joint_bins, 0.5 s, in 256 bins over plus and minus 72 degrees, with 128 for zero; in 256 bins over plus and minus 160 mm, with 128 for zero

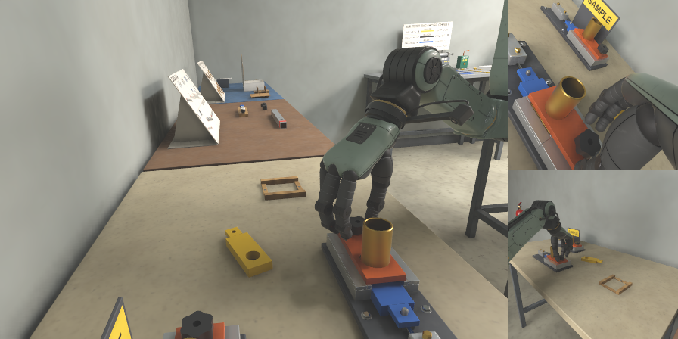R joints -39 -6 123 2 -79 -2, 410 302 71, 2 2 -100, 75 67 3, 52, tips 17 18 149, 31 89 150, 8 89 150, -13 49 79. Torso joints 705. Camera 462 799 351, 21 -91 -35, -98 -20 -6

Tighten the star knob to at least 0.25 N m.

139 132 125 153 121 91 103 128 129 128 128 128 128 128 128 128 128 128 128 128
